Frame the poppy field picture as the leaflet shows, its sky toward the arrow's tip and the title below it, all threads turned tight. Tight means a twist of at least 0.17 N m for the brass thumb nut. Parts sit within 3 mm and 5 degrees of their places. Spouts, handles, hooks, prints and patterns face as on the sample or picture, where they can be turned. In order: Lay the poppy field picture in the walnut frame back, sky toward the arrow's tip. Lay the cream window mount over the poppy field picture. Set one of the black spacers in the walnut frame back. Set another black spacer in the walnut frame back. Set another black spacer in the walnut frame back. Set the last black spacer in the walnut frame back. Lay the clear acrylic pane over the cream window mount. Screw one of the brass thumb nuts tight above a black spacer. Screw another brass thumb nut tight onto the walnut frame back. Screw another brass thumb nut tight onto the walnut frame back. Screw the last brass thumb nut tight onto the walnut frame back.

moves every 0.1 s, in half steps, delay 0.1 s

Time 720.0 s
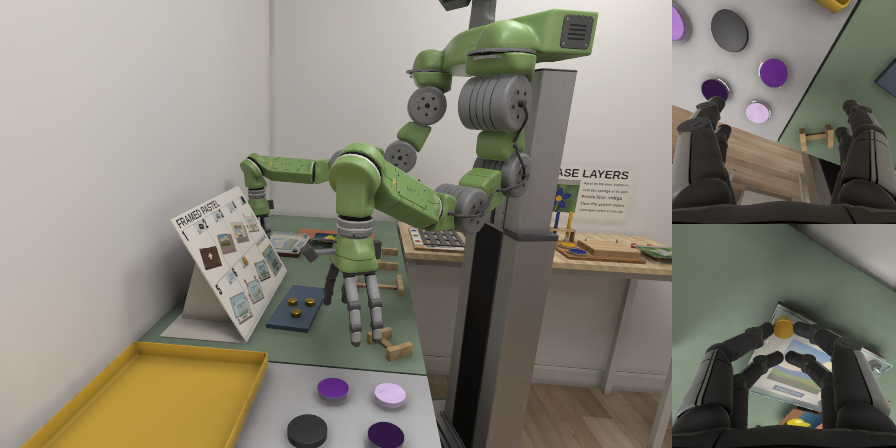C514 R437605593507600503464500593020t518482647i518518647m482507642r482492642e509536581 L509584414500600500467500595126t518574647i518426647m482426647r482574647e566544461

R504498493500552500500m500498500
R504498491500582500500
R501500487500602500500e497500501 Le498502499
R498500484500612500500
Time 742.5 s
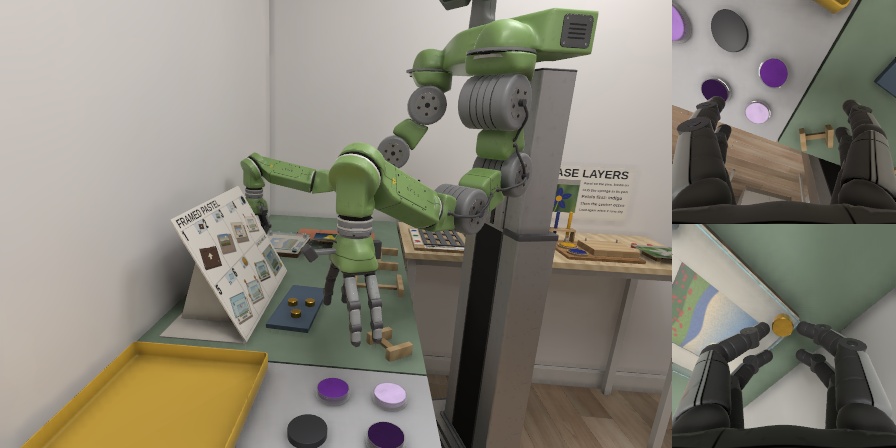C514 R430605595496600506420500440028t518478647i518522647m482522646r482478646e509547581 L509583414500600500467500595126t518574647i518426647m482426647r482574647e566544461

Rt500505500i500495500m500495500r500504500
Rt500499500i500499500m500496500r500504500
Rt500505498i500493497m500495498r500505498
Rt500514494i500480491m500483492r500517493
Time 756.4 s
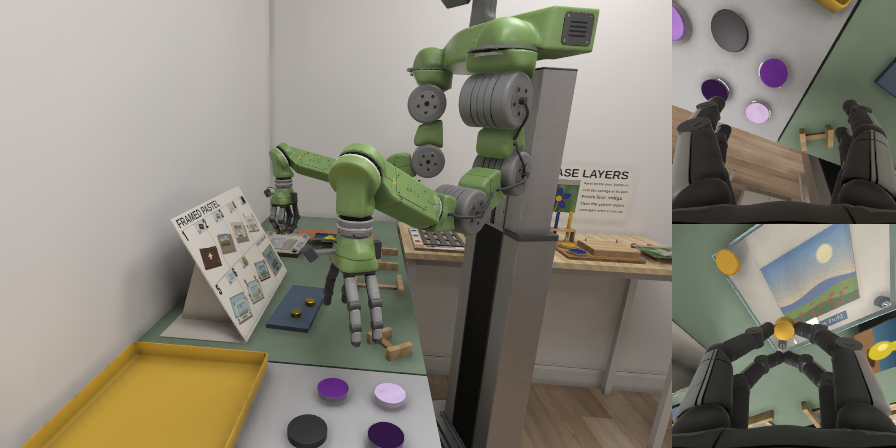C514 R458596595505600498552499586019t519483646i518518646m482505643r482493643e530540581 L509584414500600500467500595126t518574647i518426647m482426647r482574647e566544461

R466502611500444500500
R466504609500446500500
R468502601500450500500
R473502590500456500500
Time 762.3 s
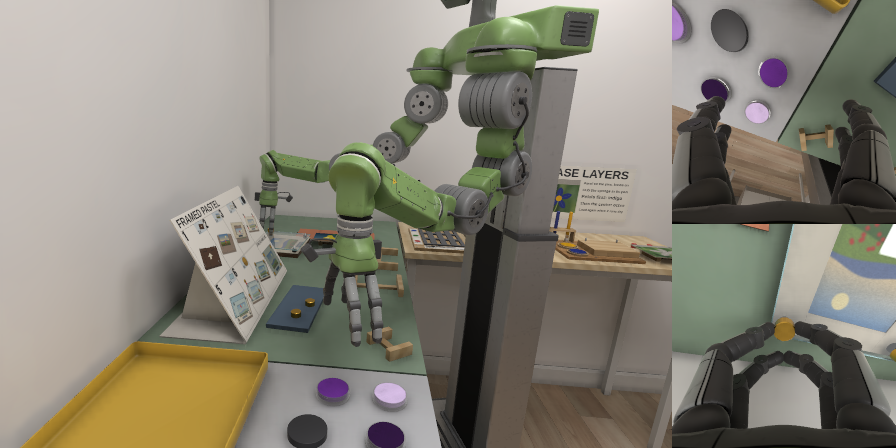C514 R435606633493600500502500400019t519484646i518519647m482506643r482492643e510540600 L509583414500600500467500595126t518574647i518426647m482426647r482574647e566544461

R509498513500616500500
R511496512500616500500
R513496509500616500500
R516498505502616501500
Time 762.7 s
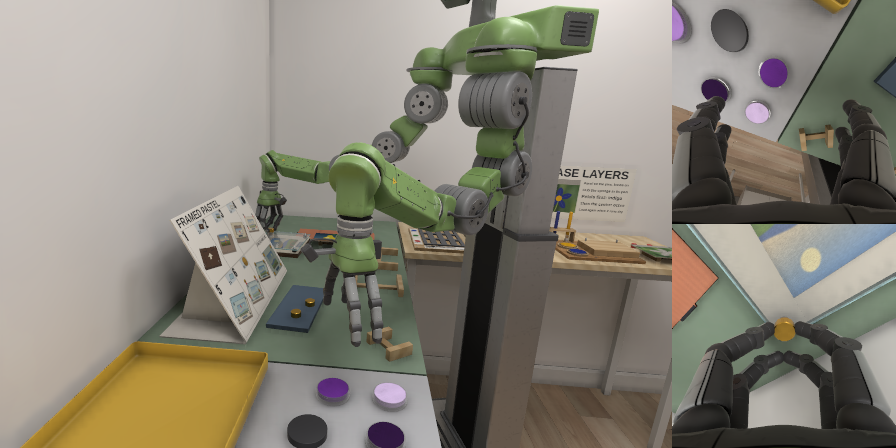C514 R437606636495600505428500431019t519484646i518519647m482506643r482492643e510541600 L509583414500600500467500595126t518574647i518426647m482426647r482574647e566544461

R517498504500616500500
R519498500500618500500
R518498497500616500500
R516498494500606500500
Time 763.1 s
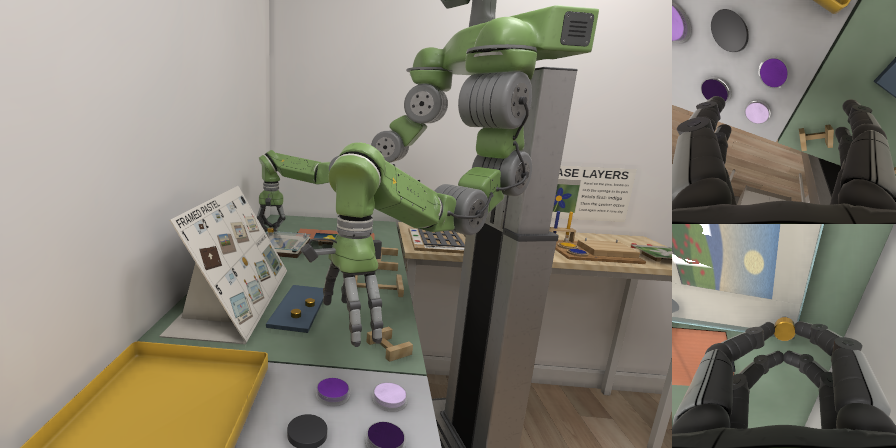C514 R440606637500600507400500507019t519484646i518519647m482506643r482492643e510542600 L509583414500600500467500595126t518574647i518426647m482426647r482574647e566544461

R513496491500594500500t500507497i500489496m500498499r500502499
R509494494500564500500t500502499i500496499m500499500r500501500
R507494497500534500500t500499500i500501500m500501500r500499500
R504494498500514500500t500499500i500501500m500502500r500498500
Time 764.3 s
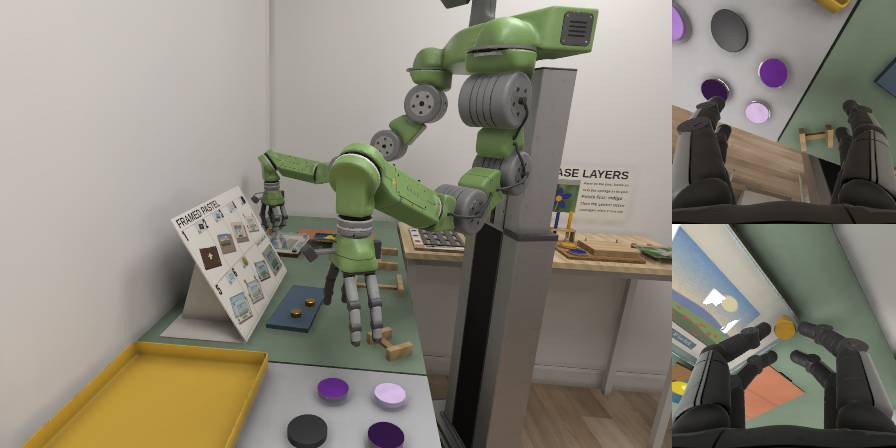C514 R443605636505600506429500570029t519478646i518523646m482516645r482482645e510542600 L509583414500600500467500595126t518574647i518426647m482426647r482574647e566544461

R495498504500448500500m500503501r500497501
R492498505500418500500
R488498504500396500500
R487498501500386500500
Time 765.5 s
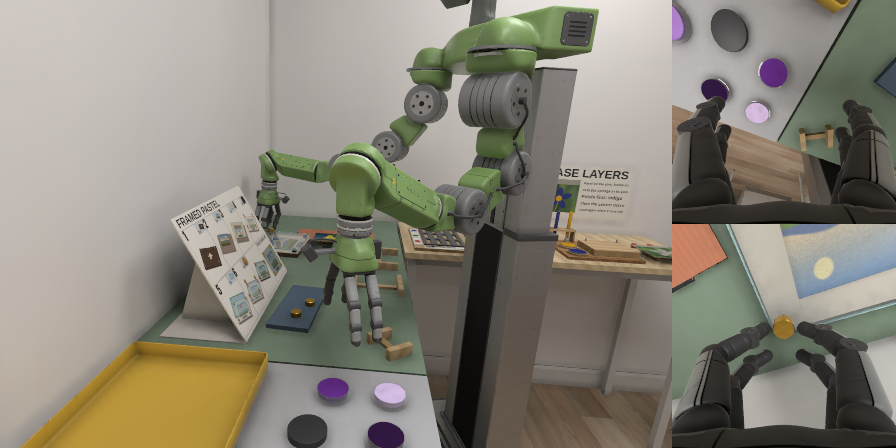C514 R435605635493600502466500406029t519478647i518523646m482522647r482478647e510540600 L509583414500600500467500595126t518574647i518426647m482426647r482574647e566544461

R504498483500384500500
R506498483499384502500
R511498483499382502500
R513498487500382500500
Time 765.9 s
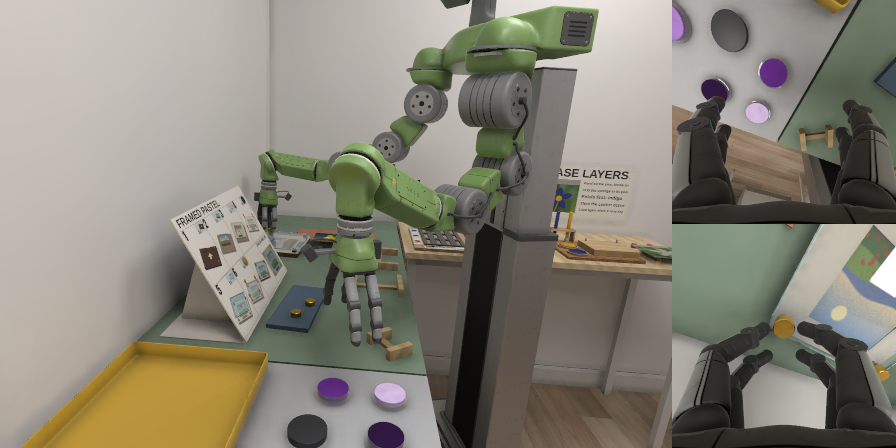C514 R435605631494600496547500412029t519478647i518523646m482522647r482478647e509539600 L509583414500600500467500595126t518574647i518426647m482426647r482574647e566544461

R516498489500382500500
R517498492500382500500
R519496496499382502500
R520498499500384500500
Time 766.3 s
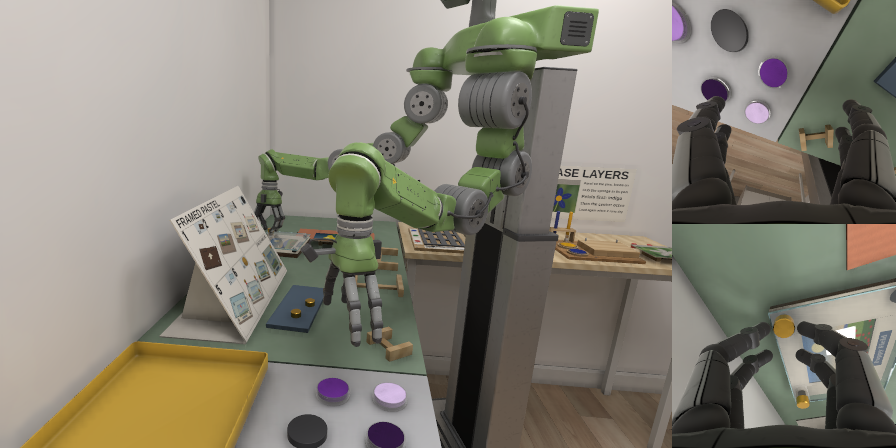C514 R438605629499600493597500476029t519478647i518523646m482522647r482478647e509537601 L509583414500600500467500595126t518574647i518426647m482426647r482574647e566544461

R521498501500382500500
R516498505500382500500
R515496510500382500500
R514498511500382500500
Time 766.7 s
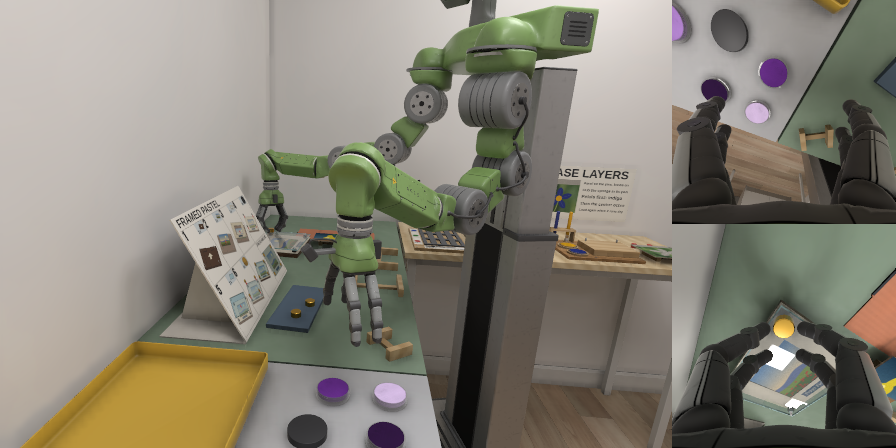C514 R442605629505600494583500556029t519478647i518523646m482522647r482478647e509534601 L509583414500600500467500595126t518574647i518426647m482426647r482574647e566544461

R511498512499384502500
R509498513499394502500
R506498513500406500500
R503498509500436500500
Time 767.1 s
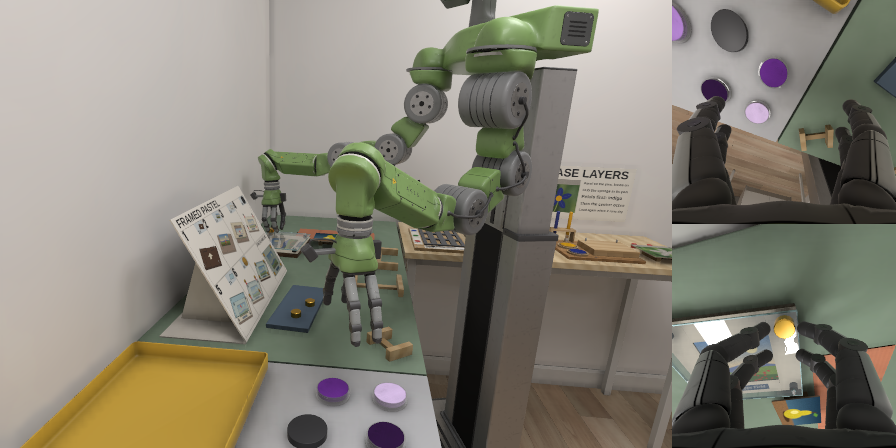C514 R444605632507600499517500599029t519478647i518523646m482522647r482478647e509532601 L509583414500600500467500595126t518574647i518426647m482426647r482574647e566544461

R500496504500466500500
R502498501500486500500
hold
hold
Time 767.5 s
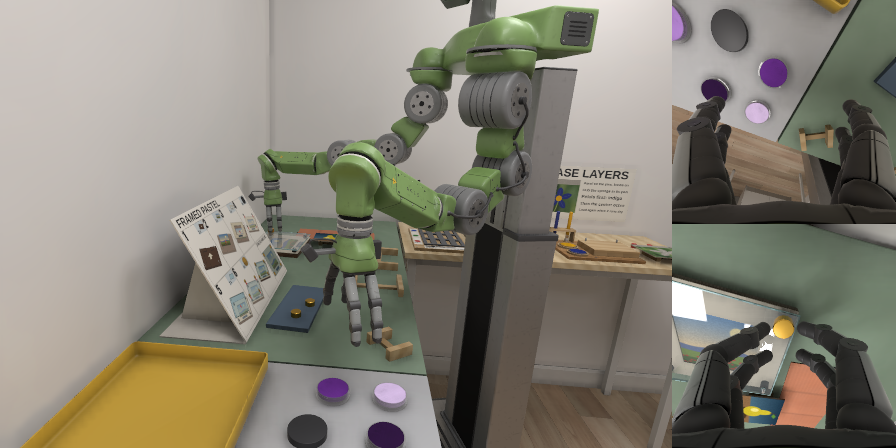C514 R444605634508600501485500599029t519478647i518523646m482522647r482478647e508530601 L509583414500600500467500595126t518574647i518426647m482426647r482574647e566544461

hold
Rt500503500i500497500m500497500r500503500
Rt500505500i500495500m500495500r500505500
Rr500505500
Rt500505500i500495500m500495500r500505500
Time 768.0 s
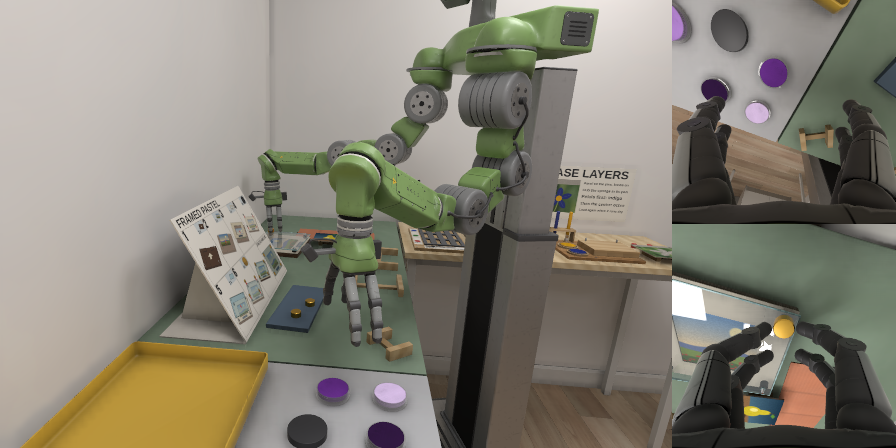C514 R444605634508600501485500599025t519480647i518521647m482520647r482480647e508530601 L509583414500600500467500595126t518574647i518426647m482426647r482574647e566544461

Rt500502499i500497499m500497499r500503499
Rt500505498i500492497m500493497r500507497
Rt500509496i500487494m500490495r500511495
Ri500487495m500491496
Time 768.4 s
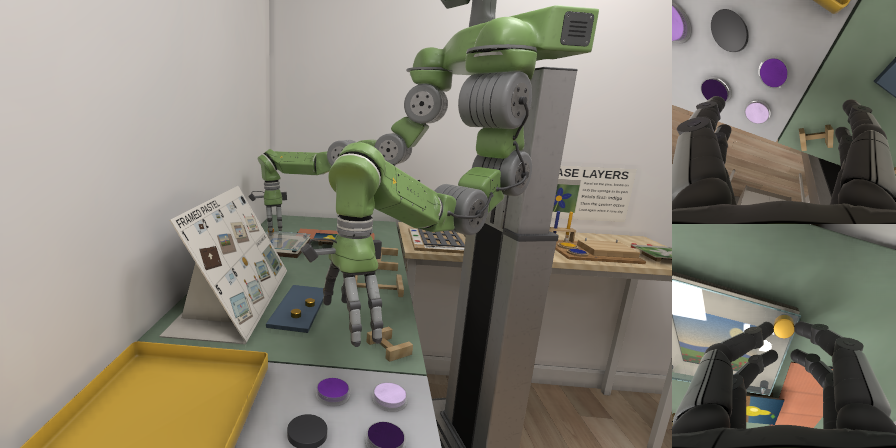C514 R444605634508600501485500599022t519482647i518519647m482514646r482485646e508530601 L509583414500600500467500595126t518574647i518426647m482426647r482574647e566544461

R504498498t500510497i500486496m500493498r500507498
hold
R504498498500504500500r500502500
R503498495500526500500i500486495
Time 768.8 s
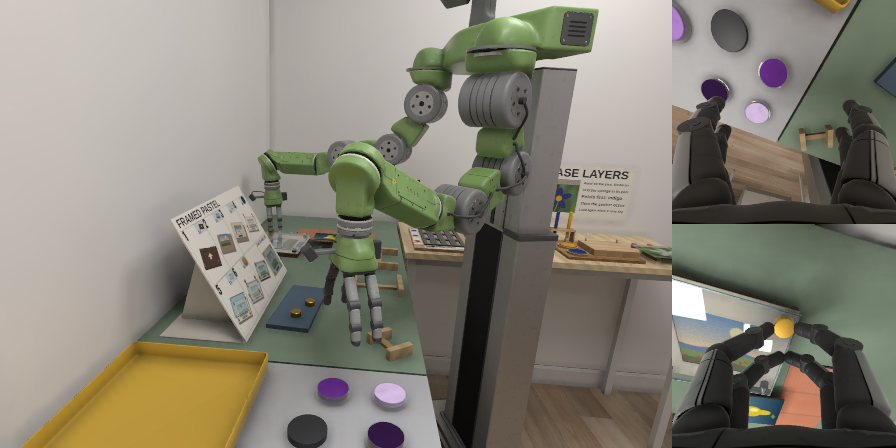C514 R444605634508600501485500599020t519483646i518519646m482507642r482493643e508530601 L509583414500600500467500595126t518574647i518426647m482426647r482574647e566544461

R503498492500552500500
R500500488500582500500
R500500486500604500500
R495498485500616500500
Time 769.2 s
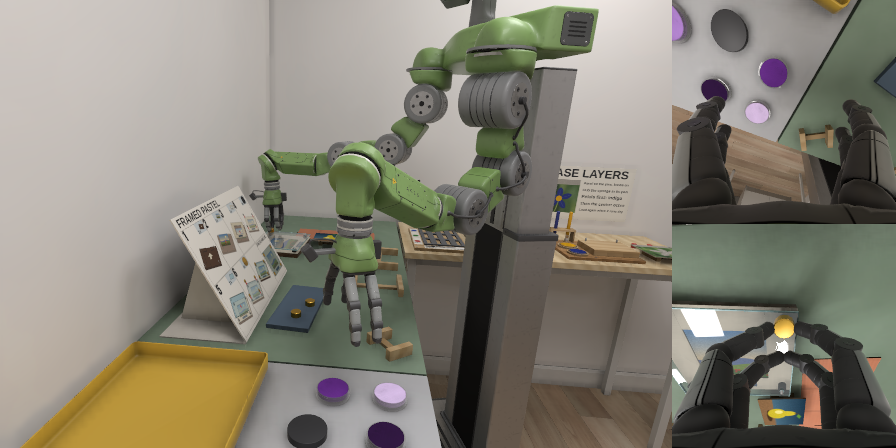C514 R444605632508600498519500598020t519483647i518519646m482507643r482493643e508532601 L509583414500600500467500595126t518574647i518426647m482426647r482574647e566544461

R493498486500618500500
R490500489500618500500
R488500492501616498500
R487498494500616500500
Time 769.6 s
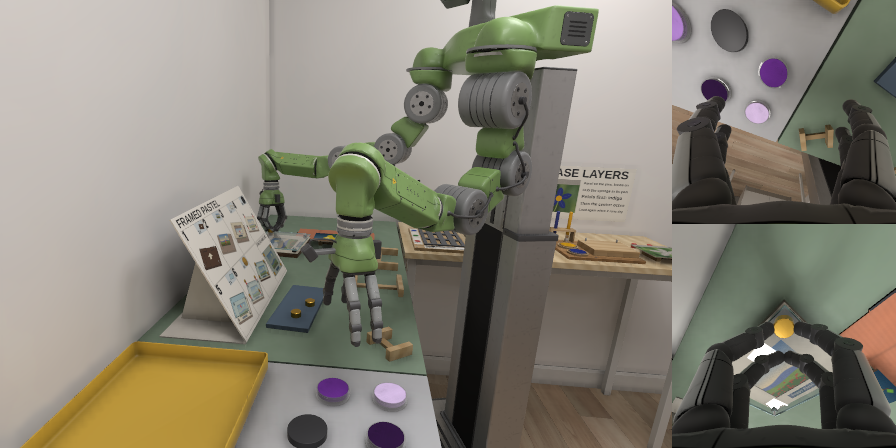C514 R442605630504600494579500561020t519483647i518518646m482507643r482493643e509535601 L509583414500600500467500595126t518574647i518426647m482426647r482574647e566544461

R487498499500618500500
R487500501500618500500
R487500506500618500500
R488498507500618500500
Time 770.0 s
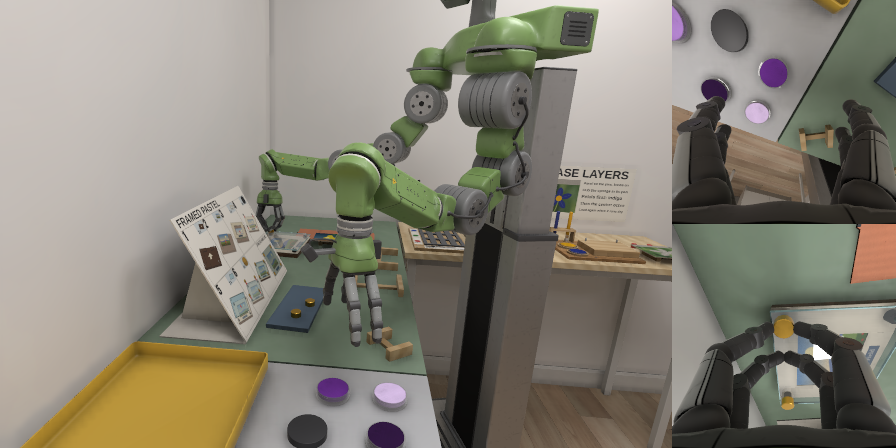C514 R438605629498600493596500472020t519482647i518518646m482507643r482493643e509538601 L509583414500600500467500595126t518574647i518426647m482426647r482574647e566544461

R491498511500618500500
R494500513500616500500
R497500515500616500500
R499498516500618500500
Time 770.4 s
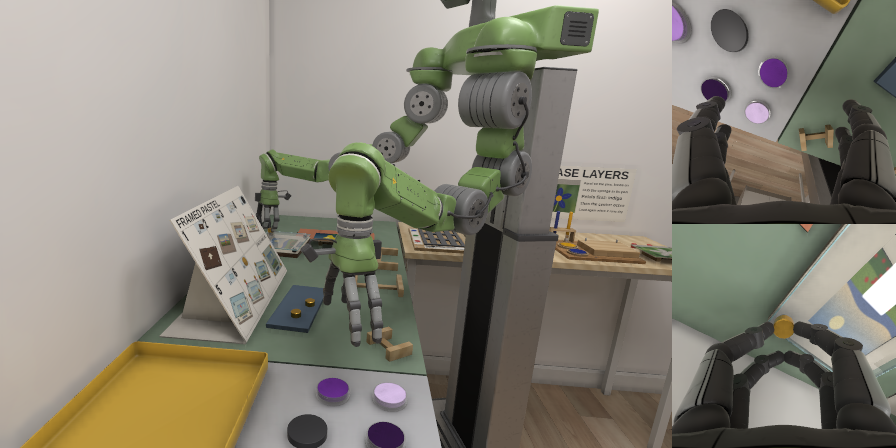C514 R436606631493600497544500410020t519482647i518518646m482507643r482493643e510540600 L509583414500600500467500595126t518574647i518426647m482426647r482574647e566544461

R504498517500618500500
R507500514500618500500
R510500514500618500500
R513498513500618500500
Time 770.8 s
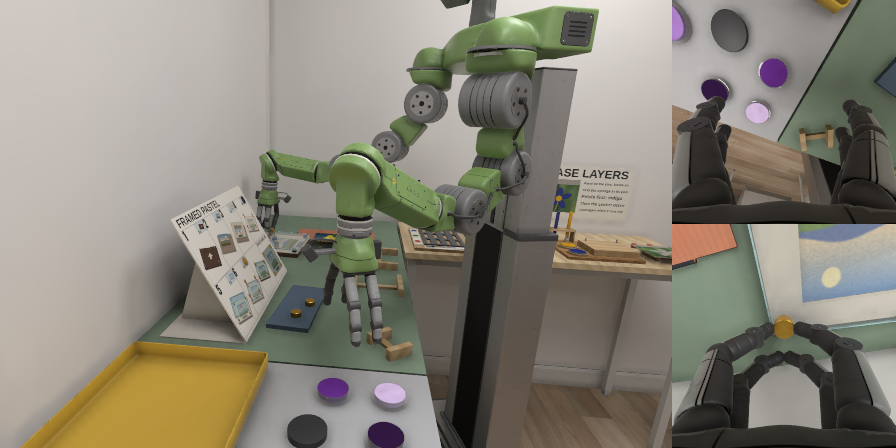C514 R436606635493600503463500407020t519483647i518518646m482507643r482493643e510541600 L509583414500600500467500595126t518574647i518426647m482426647r482574647e566544461

R515498510500616500500
R517500506500618500500
R519498503500616500500
R519498500500616500500
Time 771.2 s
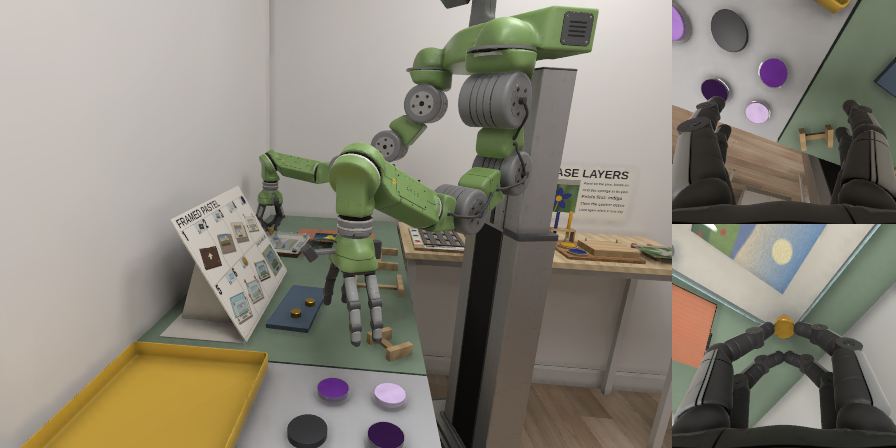C514 R438606637497600507406500466020t519483647i518518646m482507643r482493643e510542600 L509583414500600500467500595126t518574647i518426647m482426647r482574647e566544461

R519500496500616500500
R518500495500608500500
R514498493500594500500t500507497i500490497m500498499r500502499
R510498495501564498500t500502499i500496499m500499500r500501500
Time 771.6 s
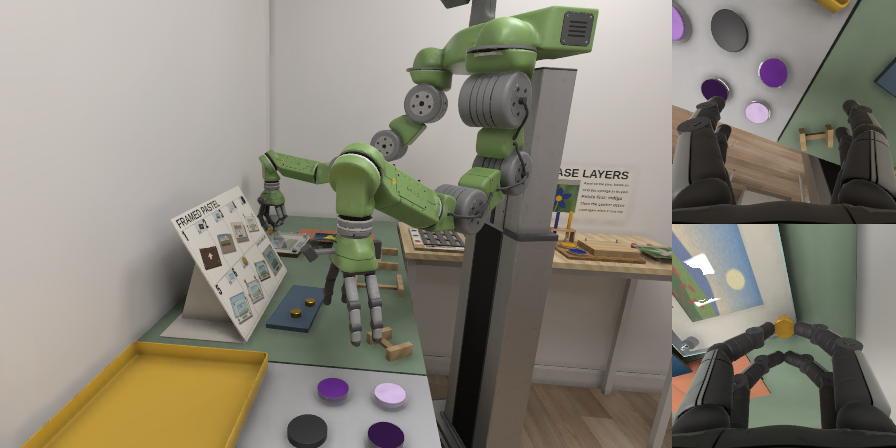C514 R442606637503600507410500544020t519483647i518519646m482507643r482493643e510542600 L509583414500600500467500595126t518574647i518426647m482426647r482574647e566544461

R505498496501534498500t500499500i500501500m500501500r500499500
R504498498500514500500t500499500i500501500r500498500
Rt500498500i500502500m500502500r500498500
Rt500498500i500502500m500503500r500497500
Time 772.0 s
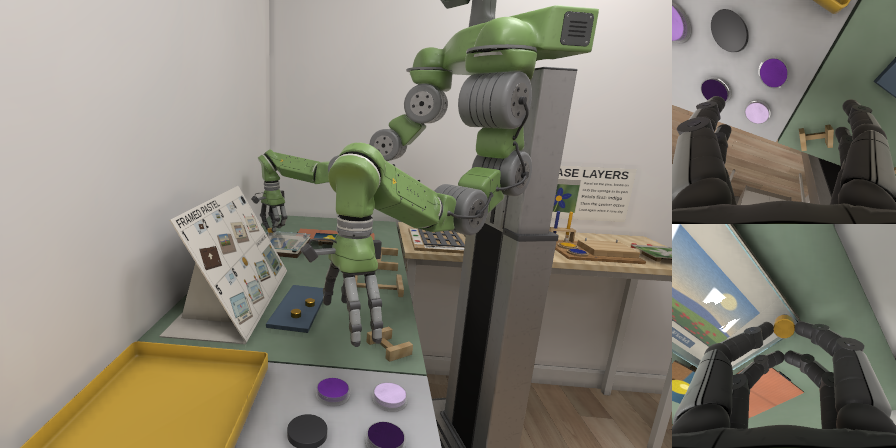C514 R443606636506600505429500570023t519481647i518520647m482507643r482492643e509542600 L509583414500600500467500595126t518574647i518426647m482426647r482574647e566544461

Rt500496500i500504500m500508501r500493501
Rt500497500m500510502r500490502
Ri500501500m500510503r500490503
R501498498500496500500i500499500m500508502r500493502
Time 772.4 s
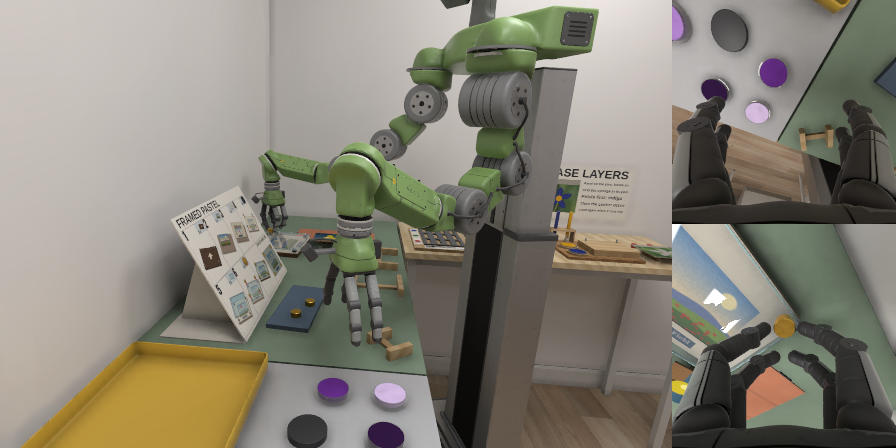C514 R443606636505600505429500570030t519478647i518524647m482514644r482486644e510542600 L509583414500600500467500595126t518574647i518426647m482426647r482574647e566544461

R499498502500472500500r500496502
R495498504500444500500m500503501r500497501
R491496506500414500500
R488498504499392502500r500499500
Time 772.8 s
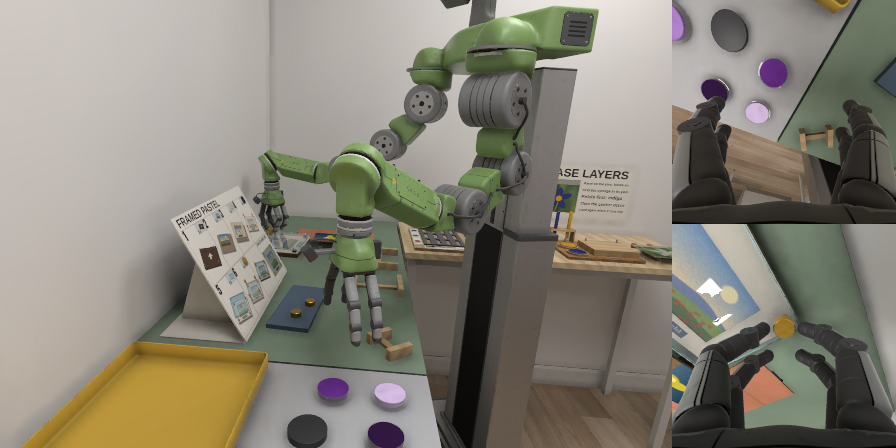C514 R442606637505600506417500555030t519477647i518523647m482521646r482479647e509542600 L509583414500600500467500595126t518574647i518426647m482426647r482574647e566544461

R486498503499380502500
R484498499500376500500
R486498496502376501500
R488498490502376501500
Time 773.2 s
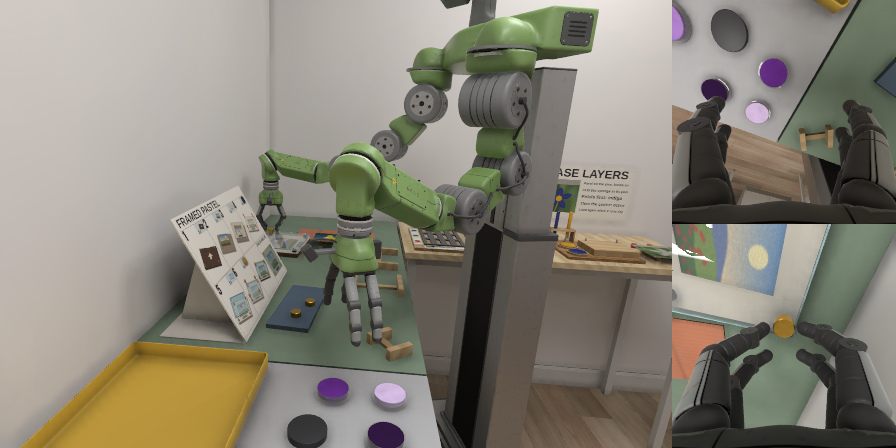C514 R439605638499600507403500478030t519477647i518523647m482522647r482478647e510541600 L509583414500600500467500595126t518574647i518426647m482426647r482574647e566544461

R489498488500378500500
R490498486500378500500
R494498484499376502500
R500498481499376502500
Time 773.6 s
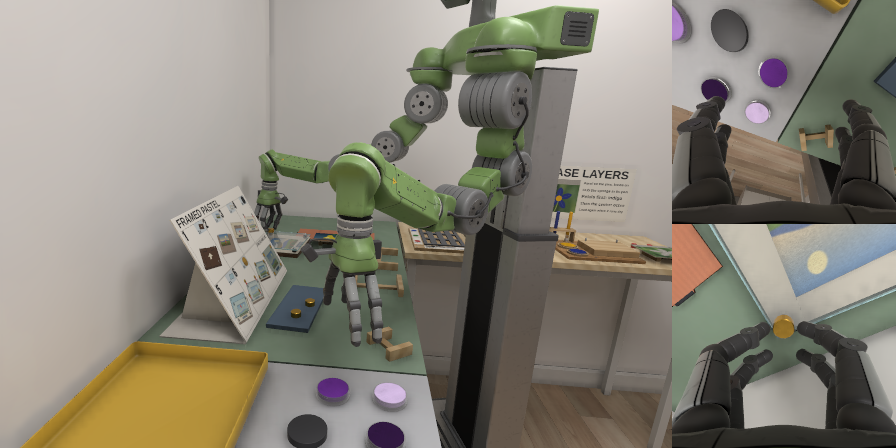C514 R435606635494600504455500411030t519477647i518523647m482522647r482478647e510541600 L509583414500600500467500595126t518574647i518426647m482426647r482574647e566544461

R503498481500378500500
R506498483500378500500
R508496484500376500500
R513498487500376500500
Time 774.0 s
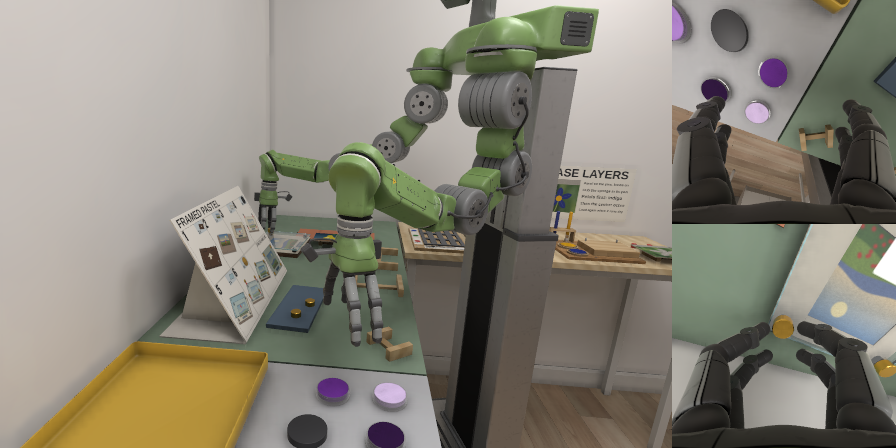C514 R435606631493600497540500408030t519477647i518523647m482522647r482478647e510540600 L509583414500600500467500595126t518574647i518426647m482426647r482574647e566544461

R515498488500376500500
R518498490500376500500
R518496495499378502500
R520498499499378502500
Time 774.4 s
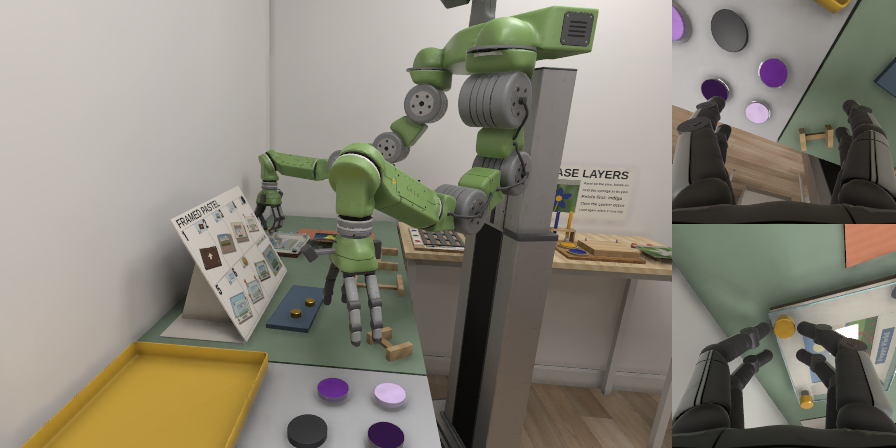C514 R438606629498600493596500473030t519477647i518523647m482522647r482478647e509538601 L509583414500600500467500595126t518574647i518426647m482426647r482574647e566544461

R521498501500378500500
R520500506500378500500
R515498507500386500500
R512498510500400500500
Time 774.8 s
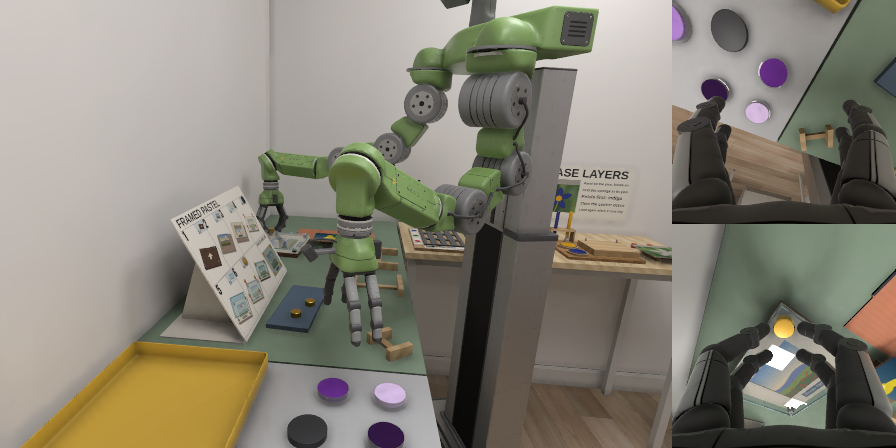C514 R442606629504600494583500556030t519477647i518523647m482522647r482478647e509535601 L509583414500600500467500595126t518574647i518426647m482426647r482574647e566544461

R507496507500432500500
R505498503500464500500
R503498499500486500500
R503498499
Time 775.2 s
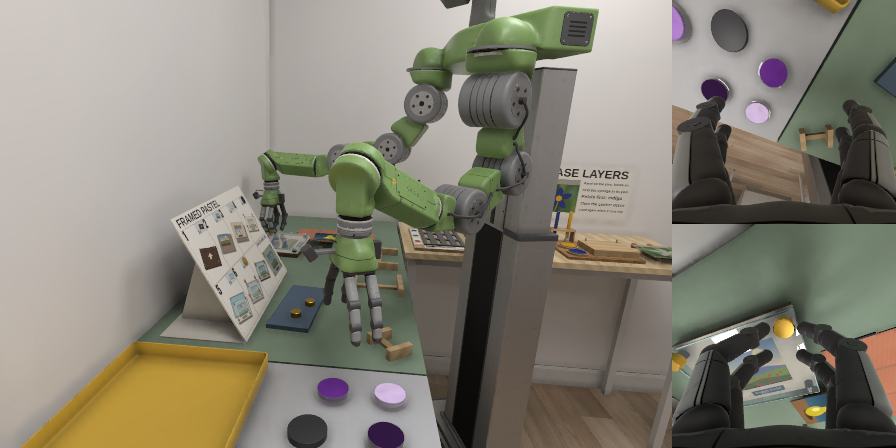C514 R443606631507600497544500590030t519477647i518523647m482522647r482478647e508533601 L509583414500600500467500595126t518574647i518426647m482426647r482574647e566544461

hold
hold
Rt500505500i500495500m500495500r500505500
hold
Rt500505500i500495500m500495500r500505500
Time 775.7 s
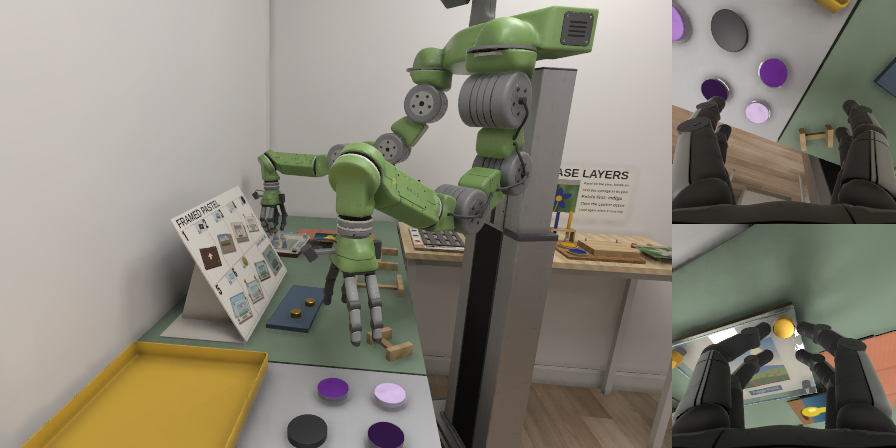C514 R443606631507600497543500590025t519480647i518521647m482520647r482480647e508533601 L509583414500600500467500595126t518574647i518426647m482426647r482574647e566544461

Rt500501500i500498500m500499500r500501500
Rt500504498i500493498m500495498r500505498
Rt500508497i500488496m500490496r500510496
Rt500510496i500486494m500488495r500512495
Rt500509497
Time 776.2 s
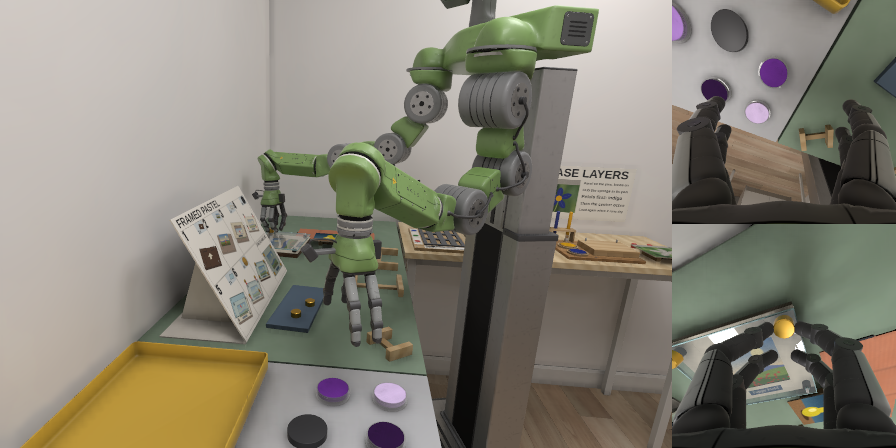C514 R443606631507600497543500590021t519482646i518519647m482514645r482486645e508533601 L509583414500600500467500595126t518574647i518426647m482426647r482574647e566544461

Rt500510497i500486495r500505499
Rm500497500
R501498498502514501500
R499498494502540501500
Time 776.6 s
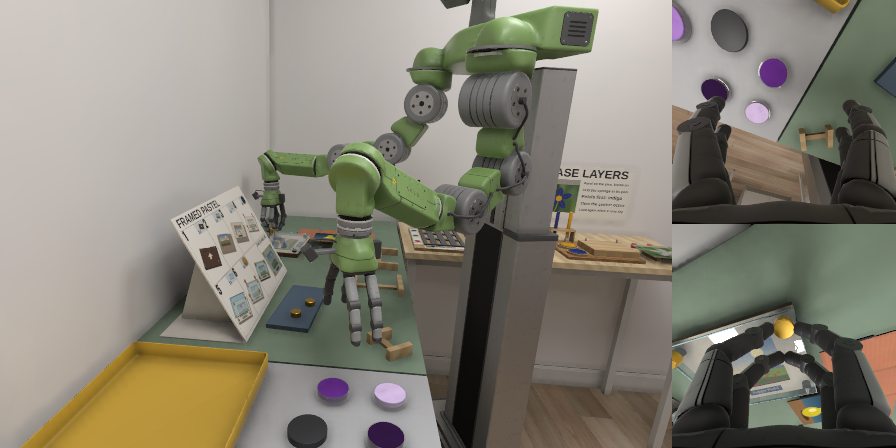C514 R443606631507600497543500590020t519483647i518518646m482507642r482493643e508533601 L509583414500600500467500595126t518574647i518426647m482426647r482574647e566544461

R497498491500572500500
R490498489500600500500e496504502
R488498490500616500500e499508502
R485498493500622500500e502510501
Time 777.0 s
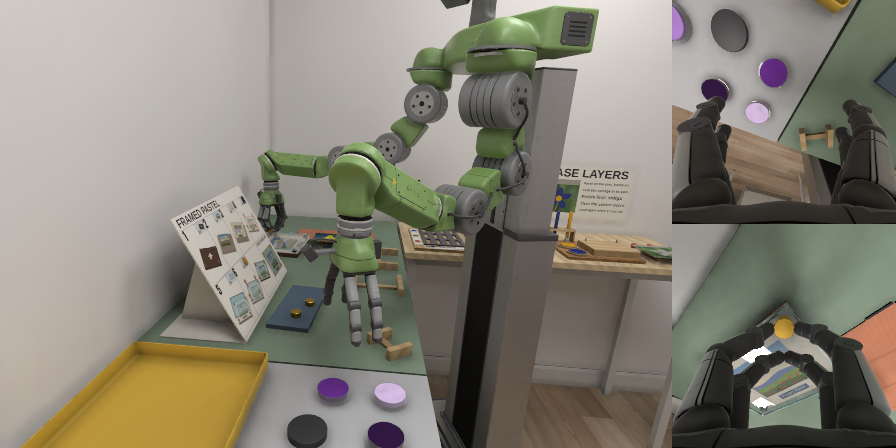C514 R442606630505600494579500562020t519483647i518519646m482507643r482493643e508534601 L509583414500600500467500595126t518574647i518426647m482426647r482574647e566544461

R485498497500622500500e503512499
R486498500500624500500e503512499 Le498500499
R486498503500624500500
R487498509500624500500
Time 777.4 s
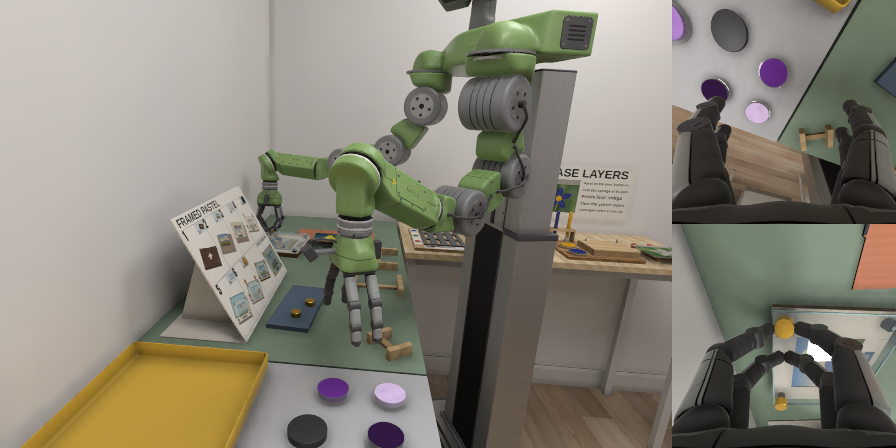C514 R438606629499600492598500480020t519483647i518519647m482507643r482493643e509537601 L509584414500600500467500595126t518574647i518426647m482426647r482574647e566544461

R488498511500624500500
R491498513500622500500
R496498514500624500500
R499498516500624500500
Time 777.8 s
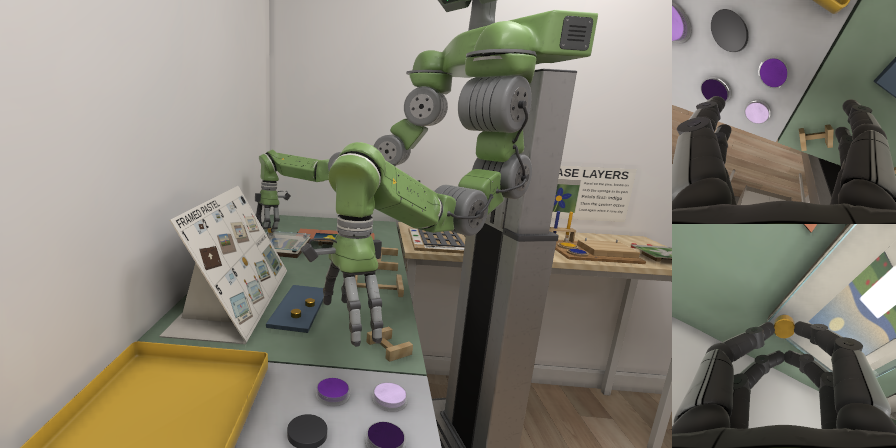C514 R436606631494600495556499417020t519483647i518519647m482507643r482493643e509540601 L509583414500600500467500595126t518574647i518426647m482426647r482574647e566544461

R504498517501624498500
R506498516501622498500
R510498514500624500500
R513496513502624501500
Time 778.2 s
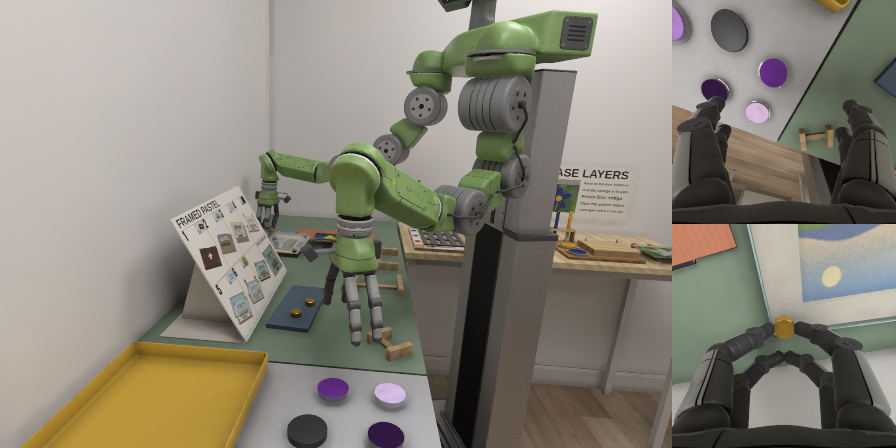C514 R435606635494600503462500408020t519483647i518519647m482507643r482493643e510541600 L509583414500600500467500595126t518574647i518426647m482426647r482574647e566544461

R515498510500624500500
R517498506500622500500
R519498503500622500500
R520498499500624500500
